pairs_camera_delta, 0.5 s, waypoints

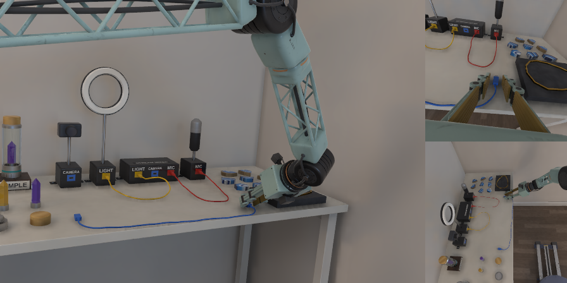R 127 194 1429, -42 38 82, 89 0 46, 37. Base. Camera 447, 8 -98 -17

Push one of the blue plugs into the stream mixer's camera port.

position x=-1 y=+2 z=+1 rotation rx=+0.1 ry=+0.1 rz=-0.1 grip=-10 | base forward=+0 left=+0 turn_left=+0.0
